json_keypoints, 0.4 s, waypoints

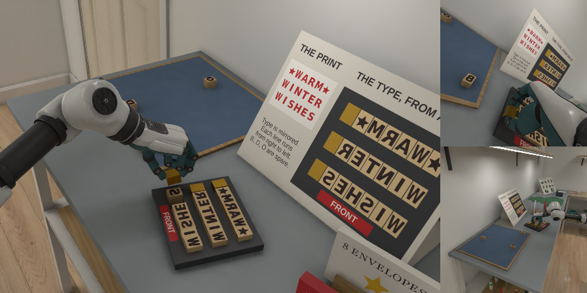R 482 -532 60, 11 -10 -99, 81 -57 15, 23, tips 15 28 124, 23 65 125, 6 65 125, -10 42 56, -22 42 51. Base. Camera -36 -970 635, 67 43 -60, 58 -82 6
{"arm": {"points": [469.0, -520.0, 178.4, 465.2, -519.4, 56.6, 499.6, -543.8, 62.8], "thumb": [15.2, 27.6, 124.0], "index": [23.3, 65.3, 125.3], "middle": [6.5, 65.1, 125.2], "ring": [-9.9, 42.1, 56.1], "little": [-21.6, 41.6, 50.8]}, "base": [0.0, 0.0, 0.000]}

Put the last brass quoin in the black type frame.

{"arm": {"points": [462.5, -528.2, 165.5, 464.8, -531.9, 44.8, 487.0, -547.7, 48.8], "thumb": [16.2, 41.3, 120.5], "index": [22.7, 59.1, 123.7], "middle": [6.2, 58.3, 122.9], "ring": [-10.4, 41.6, 56.8], "little": [-21.2, 41.7, 50.7]}, "base": [-0.1, 0.0, 0.000]}
